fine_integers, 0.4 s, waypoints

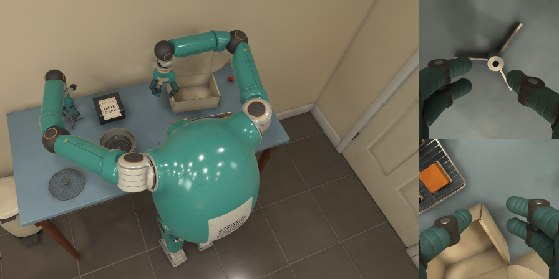R 374 -37 1054, 0 1 -100, 66 75 1, 32, tips 0 -25 146, 12 24 147, -12 24 147. L 583 334 872, -1 1 -100, -85 -53 0, 32, tips 0 25 145, 12 -24 147, -12 -24 147. Base. Camera -442 361 2129, 42 -35 -84, -51 -85 11
37361,-3746,105403,-11087,-29371,-135,3190,0,-2506,14555,1152,2377,14677,-1151,2411,14694,58339,33352,87229,-27371,15260,165,3189,0,2495,14529,1151,-2403,14656,-1152,-2404,14656,0,0,0

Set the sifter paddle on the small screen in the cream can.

37338,-3736,105376,-11086,-29368,-133,3176,0,-2516,14553,1151,2389,14672,-1152,2422,14688,57797,32766,86057,-27514,15135,51,2433,0,2059,14521,1152,-1905,14650,-1152,-1905,14650,-4,-14,-1
